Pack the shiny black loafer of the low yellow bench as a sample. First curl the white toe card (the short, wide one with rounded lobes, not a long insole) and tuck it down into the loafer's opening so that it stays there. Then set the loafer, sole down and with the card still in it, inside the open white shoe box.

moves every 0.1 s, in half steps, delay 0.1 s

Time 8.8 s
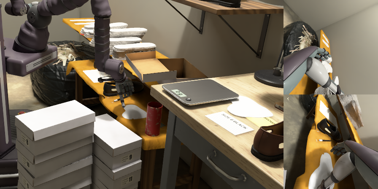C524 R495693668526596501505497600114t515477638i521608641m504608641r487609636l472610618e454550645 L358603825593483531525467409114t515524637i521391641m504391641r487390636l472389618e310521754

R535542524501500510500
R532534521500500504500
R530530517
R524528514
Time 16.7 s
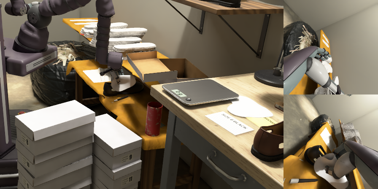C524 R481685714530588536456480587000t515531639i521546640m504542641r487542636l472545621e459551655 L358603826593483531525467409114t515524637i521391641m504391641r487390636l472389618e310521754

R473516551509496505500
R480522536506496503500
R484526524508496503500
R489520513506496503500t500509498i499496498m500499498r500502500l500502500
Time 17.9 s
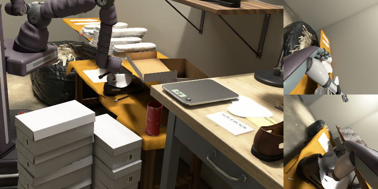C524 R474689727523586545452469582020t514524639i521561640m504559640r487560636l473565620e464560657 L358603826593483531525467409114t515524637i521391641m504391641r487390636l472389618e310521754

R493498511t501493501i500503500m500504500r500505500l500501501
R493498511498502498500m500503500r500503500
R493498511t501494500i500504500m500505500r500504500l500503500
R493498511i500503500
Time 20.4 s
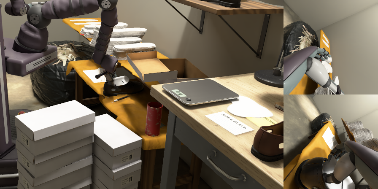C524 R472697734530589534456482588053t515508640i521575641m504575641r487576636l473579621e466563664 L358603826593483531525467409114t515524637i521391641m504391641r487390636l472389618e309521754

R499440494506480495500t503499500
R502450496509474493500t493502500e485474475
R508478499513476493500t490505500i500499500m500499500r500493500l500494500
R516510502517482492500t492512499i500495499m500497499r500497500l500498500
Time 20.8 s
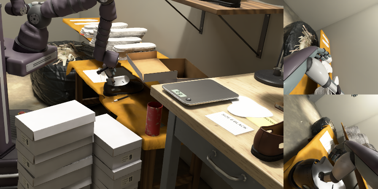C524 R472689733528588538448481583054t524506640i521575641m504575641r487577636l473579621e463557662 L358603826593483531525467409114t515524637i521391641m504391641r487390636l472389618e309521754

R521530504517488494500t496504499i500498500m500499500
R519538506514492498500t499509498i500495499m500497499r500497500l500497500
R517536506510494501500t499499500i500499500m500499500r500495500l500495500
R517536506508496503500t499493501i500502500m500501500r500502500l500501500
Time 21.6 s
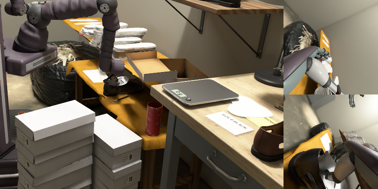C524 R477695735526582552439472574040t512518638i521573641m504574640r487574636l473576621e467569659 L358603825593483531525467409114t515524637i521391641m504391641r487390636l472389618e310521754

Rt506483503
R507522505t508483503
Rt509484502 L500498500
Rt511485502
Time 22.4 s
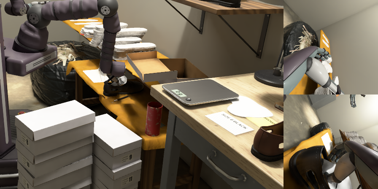C524 R477696736527581552438474574047t513511639i521573641m504574640r487574636l473577621e468571660 L358603825593483531525467409114t515524637i521391641m504391641r487390636l472389618e310521754

R477448492481492490500t510488500m500501500e475424509
R472442487481488492500
R470442487485486492500t498501499
R477460490489490495500t493508500
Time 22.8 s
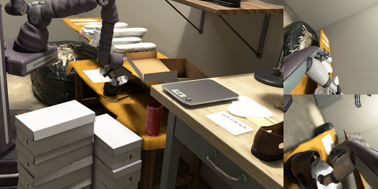C524 R475689735529585544434484574062t524498640i521575641m504575640r487576636l473578621e464560661 L358603826593483531525467409114t515524637i521391641m504391641r487390636l472389618e309521754

Rt492509500
R494490497
hold
Rt499501500
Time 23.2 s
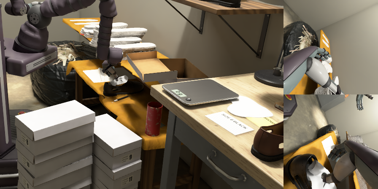C524 R473685734529586542432488572052t516508640i521575641m504575640r487576636l473578621e462553662 L358603826593483531525467409114t515524637i521391641m504391641r487390636l472389618e309521754

hold
R507500505
R522504514498502498500
R532512521498504496500
R533520523502506496500
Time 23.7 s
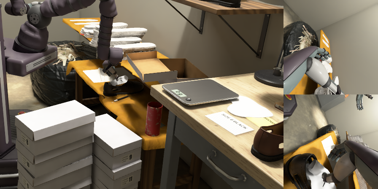C524 R474685734529586542432488572052t515508640i521575641m504575640r487576636l473578621e462554663 L358603826593483531525467409114t515524637i521391641m504391641r487390636l472389618e309521754

R526526517506510495500
R517532510510512495500
R511536505513512495500
R510542503515512494500
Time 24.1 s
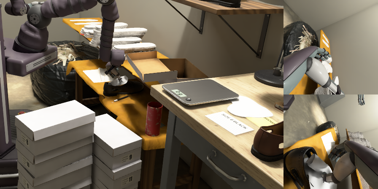C524 R478689737533585542435488575050t517510639i521575641m504575640r487576636l473578621e464558663 L358603825593483531525467409114t515524637i521391641m504391641r487390636l472389618e309521754

R508544503515510494500
R513548507513508495500t500496501
R515548508511506495500t502494501
R517548512510504497500t505492502
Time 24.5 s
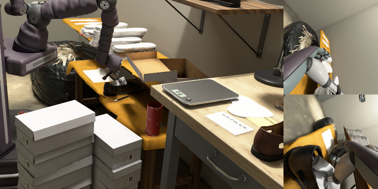C524 R479693737539580546439485578046t510514638i521575641m504575640r487576636l473578621e466565660 L358603825593483531525467409114t515524637i521391641m504391641r487390636l472389618e309521754

R520544516508502499500t508490503
R518534514t510489503
Rt512489503
Rt513488503
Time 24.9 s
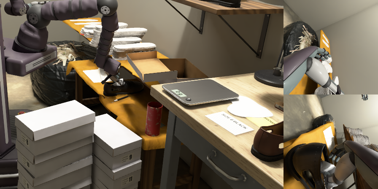C524 R480697738544577547441485579047t509513638i521575641m504575640r487576636l473578621e467570660 L358603825593483531525467409114t515524637i521391641m504391641r487390636l472389618e309521754

Rt513488502
Rt514488502
Rt514488501
R511522505t515488501
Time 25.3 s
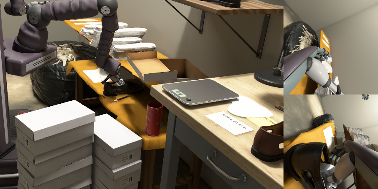C524 R481697739544577547441485580049t511511639i521575641m504575640r487576636l473578621e468570660 L358603825593483531525467409114t515524637i521391641m504391641r487390636l472389618e309521754

R506516503
R500506498503498506500t515489501e501510490
R495496494501498508500e497496486
R489486489t514490500
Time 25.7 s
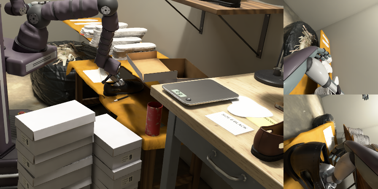C524 R481696739544577547441486579052t514509640i521575641m504575640r487576636l473578621e468570660 L358603825593483531525467409114t515524637i521391641m504391641r487390636l472389618e309521754

R480478484501496512500t511493500
R474470479502496514500t508494499
R472468479502494516500t504497499
R472466481504494514500t496502500
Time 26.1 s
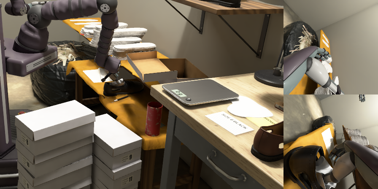C524 R478694737540579547441483579058t526502640i521575641m504575640r487576636l473578621e466566659 L358603826593483531525467409114t515524637i521391641m504391641r487390636l472389618e309521753

R478474484501496512500t490506500
R485484490t490506500
Rt494504500
Rt498502500
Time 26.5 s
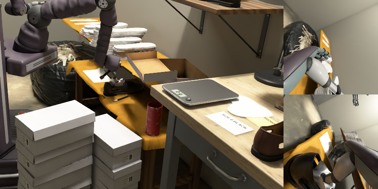C524 R475690735533581548440478577054t517506640i521575641m504575640r487576636l473578621e464562657 L358603825593483531525467409114t515524637i521391641m504391641r487390636l472389618e309521753

hold
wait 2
R507512505502498502500t500501500i500499500r500495500l500495500
R513524509505496506500t500507499i500496499m500498499r500494500l500494500
R519532512505494508500t500504500i500497500m500497500r500498500l500498500
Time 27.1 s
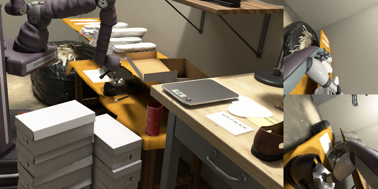C524 R474690735532581549440478577052t515508640i521575641m504575640r487575636l473577621e464562657 L358603826593483531525467409114t515524637i521391641m504391641r487390636l472389618e309521754

R517532512505494510500t500509499i500495499r500498500l500498500
R513524513t500502500i500497500m500497500l500499500
R511518511503498506500t500502500i500496500m500495500r500496500l500496500
R509514511502498504500t501503501
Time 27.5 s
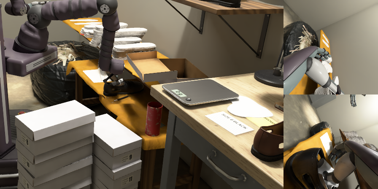C524 R477695737527581551439473575042t514514639i521569640m504572640r487570636l473573621e467569659 L358603826593483531525467409114t515524637i521391641m504391641r487390636l472389618e309521754

R509514511502498504500t502506500m500499500r500496500l500496500
R509514513502498504500t503519497i499491498m500497499r500497500l500497500
R508516515502498504500t501497500i500496500m500496500r500494500l500495500
Rt501493502i500497501r500494500l500495500
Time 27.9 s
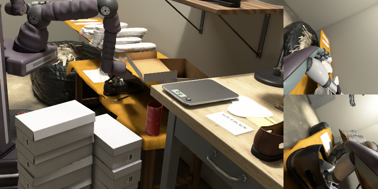C524 R479696737526582552439472574032t514519638i521565640m504568640r487566636l473568621e468571659 L358603825593483531525467409114t515524637i521391641m504391641r487390636l472389618e309521754

R501508510502498502500t502491502i500498501m500496501r500494500l500495500
R503510508i500496500m500496500r500494500l500495500
Ri500495500m500495500r500494500l500495500
Ri500496500m500495500r500494500l500495500
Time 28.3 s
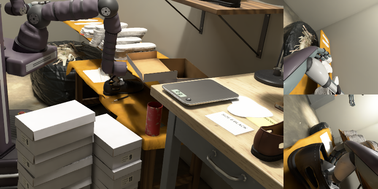C524 R479696738525582552439471574028t513518638i521560640m504562640r487558636l473562621e468572660 L358603825593483531525467409114t515524637i521391641m504391641r487390636l472389618e309521754

Ri500496500m500495500r500494500l500495500
Ri500496500m500495500r500494500l500495500
Ri500496500m500495500r500494500l500494500
Ri500495500m500495500r500494500l500494500
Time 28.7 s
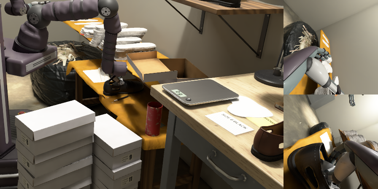C524 R479696738525582552439471574022t513518638i521554640m504556640r487550636l473555621e468572660 L358603825593483531525467409114t515524637i521391641m504391641r487390636l472389618e309521754

Ri500495500m500495500r501494499l500494500
Ri500495500m500495500r501499499l500494500
Ri500495500m500495500
Ri500495500m500495500
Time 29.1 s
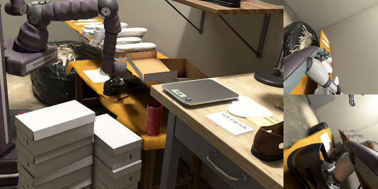C524 R479696738525581552439471574016t513517638i521548641m504549641r487546637l472547621e468572660 L358603825593483531525467409114t515524637i521391641m504391641r487390636l472389618e309521754

Rt502507501i500496498m500498499r500499499
Rt503521497i498490494m500494496r500498499
Rt505535491i497482490m501490494r501496498
Rt506542486i497477487m501487492r501495497
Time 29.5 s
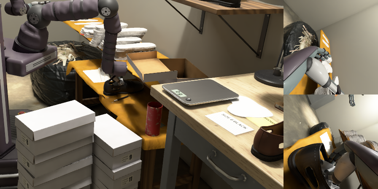C524 R479696738525582552439471574013t513519638i521547641m504548641r487546636l473545621e468572660 L358603825593483531525467409114t515524637i521391641m504391641r487390636l472389618e309521754

R503510506m501486493
Rt506536487i496476487m501486493
Rt506536487m501485493r501496498
Ri496475487m500485493
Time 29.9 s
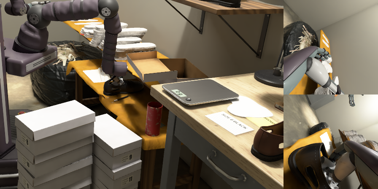C524 R479697739525581553439471573004t513527637i520546640m505547641r487545635l473545621e468572660 L358603825593483531525467409114t515524637i521391641m504391641r487390636l472389618e309521754

Rt505537486m498484493
hold
Rt505538485
Rt506539485m500484491
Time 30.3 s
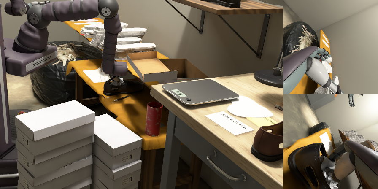C524 R479696739524581553439471573003t513527637i522545641m505546642r488545635l473545621e468572660 L358603825593483531525467409114t515524637i521391641m504391641r487390636l472389618e309521754

hold
hold
hold
Ri495475486
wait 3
R500508502
R492492499504500496500
R481474492505500491500
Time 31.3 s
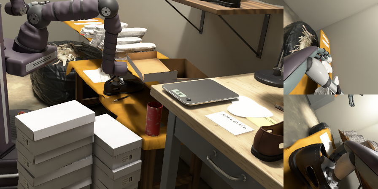C524 R479696739524581553439471573002t513528638i521545642m504546642r488545635l473545621e468572660 L358603825593483531525467409114t515524637i521391641m504391641r487390636l472389618e309521754

R470454485509500487500t506539484
R463436476509500487500t506539483e476446462
R458428462t506540483
R456426448502500500500
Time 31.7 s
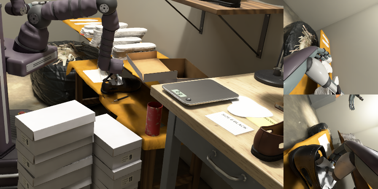C524 R475690737529578556437472572002t515528639i521545642m504544642r488542633l473545621e466567657 L358603826593483531525467409114t515524637i521391641m504391641r487390636l472389618e309521753

R453422435499498508500
R451422423496498515500i495474484
R449424417494498517500
R451428417494498519500
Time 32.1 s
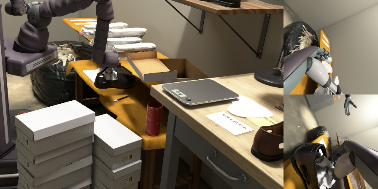C524 R468678726525579555438470572001t516528639i522546643m504543642r488542633l473545621e460554653 L358603825593483531525467409114t515524637i521391641m504391641r487390636l472389618e309521754

R456438428494498517500t504541482
R466450443495498513500
R478468464497498508500
R488482481
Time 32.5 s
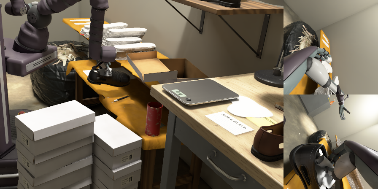C524 R461669715518583553440467573001t516528639i522546642m504543642r488542633l473545621e452542652 L358603826593483531525467409114t515524637i521391641m504391641r487390636l472389618e309521754

hold
hold
R498496498
hold
hold
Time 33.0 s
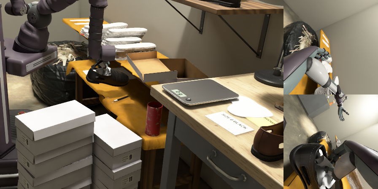C524 R460668714516583553440466572001t517528639i522546642m504543642r488542633l473545621e451540652 L358603826593483531525467409114t515524637i521391641m504391641r487390636l472389618e309521754

hold
R500498498500500498500
hold
hold
R498496498
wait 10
Rr500499500
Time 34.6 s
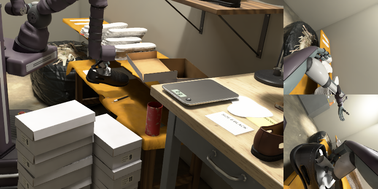C524 R460668713517583553440466573001t517528639i522546643m504543642r488542633l473545621e451540652 L358603826593483531525467409114t515524637i521391641m504391641r487390636l472389618e309521754

hold
hold
Rr500499500
hold
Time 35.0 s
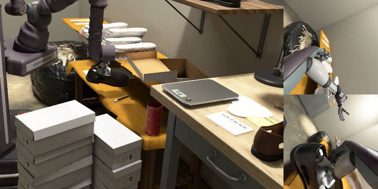C524 R460668713517583553440466572001t517528639i522546642m504543642r488542634l473545621e451540652 L358603826593483531525467409114t515524637i521391641m504391641r487390636l472389618e309521754

Rr500498499
hold
hold
Rr501498499
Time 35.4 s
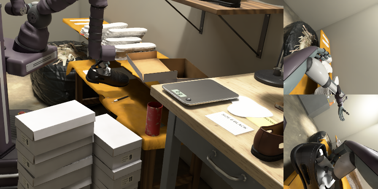C524 R460668713517583553440466573001t518528639i522546642m504543642r488541634l473545621e451540652 L358603826593483531525467409114t515524637i521391641m504391641r487390636l472389618e309521754

hold
hold
hold
hold
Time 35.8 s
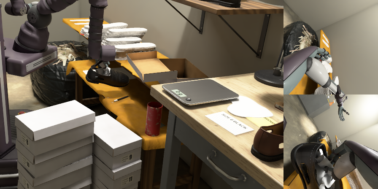C524 R460668713517583553440466572001t518528639i522546642m504543641r488541634l473545621e451540652 L358603826593483531525467409114t515524637i521391641m504391641r487390636l472389618e309521754

hold
hold
hold
hold
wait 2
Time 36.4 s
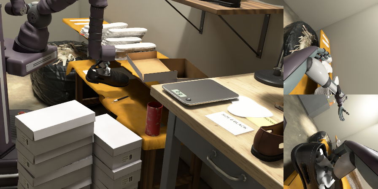C524 R460668713517583553440466572001t518528639i522546642m504543641r488541634l473545621e451540652 L358603826593483531525467409114t515524637i521391641m504391641r487390636l472389618e309521754

hold
hold
hold
hold
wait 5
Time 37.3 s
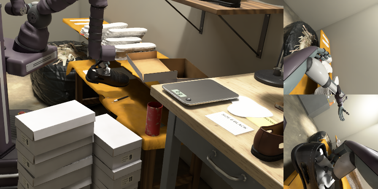C524 R460668713517583553440466572001t518528639i522546642m504542641r488541634l473545621e451540652 L358603826593483531525467409114t515524637i521391641m504391641r487390636l472389618e309521754

hold
hold
hold
hold
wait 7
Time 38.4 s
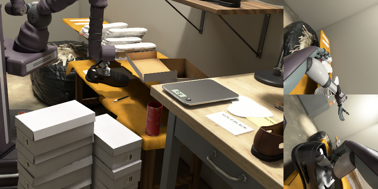C524 R460668713517583553440466572001t519528639i522546642m504542641r488541634l473545621e451540652 L358603826593483531525467409114t515524637i521391641m504391641r487390636l472389618e309521754

R485490477497500508500
R473480453494500517500
R462460424489500529500i494474485
R460438412488500536500
R473408420493506531500
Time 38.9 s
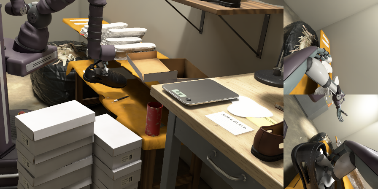C524 R457666708510586551443464573001t519528639i522546642m504542641r488541634l473545621e448538652 L358603826593483531525467409114t515524637i521391641m504391641r487390636l472389618e309521754

R491382439500514522500
R512364460509520509500
R526358479514524502500
R540360494516524498500
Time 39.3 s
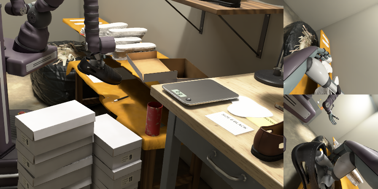C524 R454650697501587549452457577001t519528639i522546643m504542641r488541634l473545621e438526655 L358603825593483531525467409114t515524637i521391641m504391641r487390636l472389618e309521754

R551364503516524496500
R568372513516524496500
R583382519515526494500
R593398526511530491500
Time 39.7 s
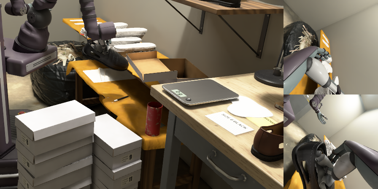C524 R462628697509583555463451579001t519529639i522546643m504542641r488541634l473545621e425516661 L358603825593483531525467409114t515524637i521391641m504391641r487390636l472389618e309521754

R602410531506536485500
R611424536502540482500
R617436540502544480500
R623446543500544480500
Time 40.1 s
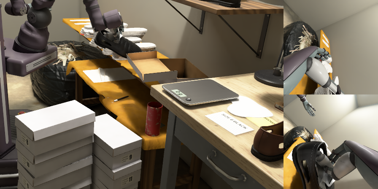C524 R479613702523580556474450582000t519529639i522546643m504542641r488541634l473545621e418512665 L358603825593483531525467409114t515524637i521391641m504391641r487390636l472389618e309521754

R626456545500542480500
R630462544498540480500
R631468542498542480500
R632474534498544478500
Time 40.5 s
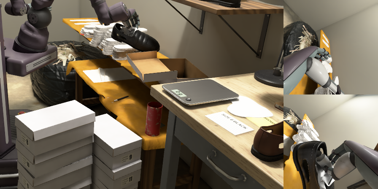C524 R500606709543576549488451587000t519529639i522546643m504542641r488541634l473545621e417511667 L358603826593483531525467409114t515524637i521391641m504391641r487390636l472389618e309521754

R633478524498546478500
R628486508498548478500
R618492495496548482500
R605500481495550487500
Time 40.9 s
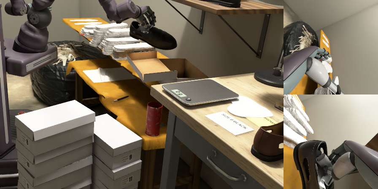C524 R523602713561571536504452588000t520529639i522546643m504542641r488541634l473545621e421513667 L358603826593483531525467409114t515524637i521391641m504391641r487390636l472389618e309521754

R589506470493552493500
R578512457494552497500
R569516448494552501500
R562522437492552501500e528514499
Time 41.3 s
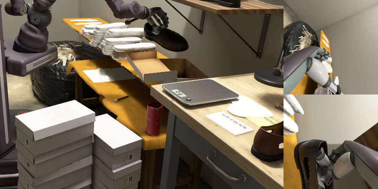C524 R539602708572568516526453585000t520529639i522546643m504542641r488541634l473545621e425515668 L358603826593483531525467409114t515524637i521391641m504391641r487390636l472389618e309521754

R556526427492552501500
R549532418492552501500
R547534412492552503500
R545536411492552503500
